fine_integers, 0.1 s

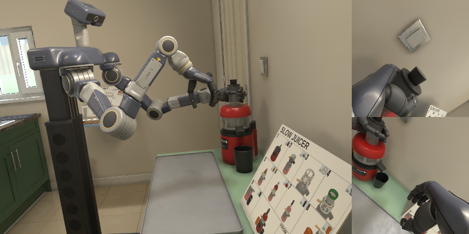R 553 -265 338, 0 0 -100, 97 23 0, 45, tips 15 17 124, 21 77 125, 4 77 125, -13 78 122, -28 79 109. L 709 -13 334, 17 -99 2, -98 -17 -6, 4, tips 16 -29 121, 21 -52 124, 4 -45 121, -12 -50 122, -27 -55 107. Base. Camera 561 -1261 502, -11 97 -20, 99 9 -10
55306,-26497,33816,-19504,-24592,31,4497,1488,1706,12445,2114,7704,12540,411,7702,12526,-1276,7760,12172,-2777,7899,10888,70862,-1303,33432,12864,-11594,13893,440,1578,-2946,12134,2056,-5241,12375,427,-4532,12079,-1227,-4960,12172,-2683,-5475,10710,0,0,0

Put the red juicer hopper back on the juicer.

55354,-26459,33818,-19503,-24592,35,4526,1484,1717,12445,2107,7739,12560,414,7707,12522,-1273,7777,12175,-2769,7905,10885,70138,-1424,33349,11605,-12272,12714,0,1683,-5013,11549,2015,-3898,11883,428,-4524,12075,-1229,-4963,12175,-2652,-5347,10688,4,7,2
